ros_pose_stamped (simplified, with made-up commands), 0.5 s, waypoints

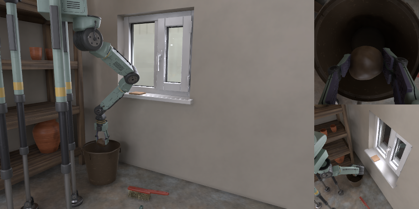R 297 407 304, 3 15 -99, 89 -45 -4, 61. Camera 236 -1192 873, 28 94 -18, 96 -28 2
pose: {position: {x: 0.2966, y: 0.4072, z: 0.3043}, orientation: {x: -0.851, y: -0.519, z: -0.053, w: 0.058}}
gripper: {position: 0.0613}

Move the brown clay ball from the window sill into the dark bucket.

pose: {position: {x: 0.2972, y: 0.4072, z: 0.2522}, orientation: {x: -0.851, y: -0.519, z: -0.055, w: 0.058}}
gripper: {position: 0.0570}
